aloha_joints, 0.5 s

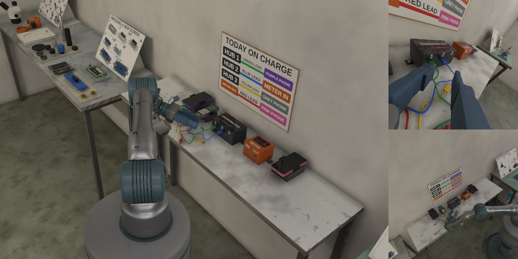R joints -73 75 59 -60 92 -49, 419 525 935, 72 -60 -34, -60 -79 11, 40. Torso joints 255. Base. Camera -171 -862 2024, 31 74 -59, 92 -38 1
[-1.270, 1.303, 1.022, -1.055, 1.597, -0.857, 0.44, 0.255, 0.000, 0.000, 0.000]

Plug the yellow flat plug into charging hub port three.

[-1.230, 1.338, 0.994, -0.978, 1.658, -0.810, 0.44, 0.255, 0.000, 0.000, 0.000]
